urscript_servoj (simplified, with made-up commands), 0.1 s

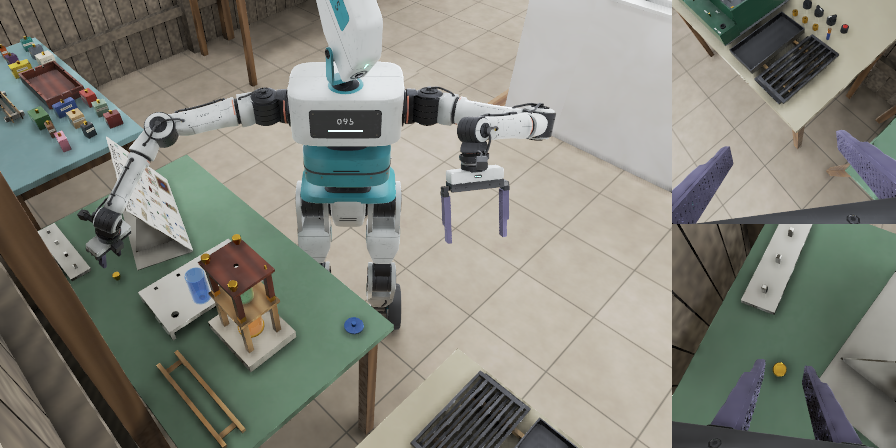R joints 87 75 -120 56 82 -70 110, 327 -750 833, -24 -36 -90, -85 53 1, 47. L joints 102 68 -76 118 80 -95 57, 490 331 1130, 49 9 -87, 17 -98 0, 128. Torso joints 388. Base. Camera 1415 47 2112, -70 -5 -72, -4 100 -3
right: servoj([1.5167, 1.3078, -2.0861, 0.9850, 1.4326, -1.2240, 1.9132])
right: rq_move(162)
left: servoj([1.7843, 1.1875, -1.3244, 2.0520, 1.3972, -1.6547, 0.9994])
left: rq_move(0)
set_torso([0.388])
set_base([0.000, 0.000, 0.0000])

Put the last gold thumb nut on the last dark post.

right: servoj([1.3636, 1.2393, -2.0841, 0.8626, 1.5152, -1.0950, 1.8908])
left: servoj([1.7839, 1.1883, -1.3247, 2.0522, 1.3967, -1.6542, 0.9990])
set_base([0.000, 0.000, 0.0001])
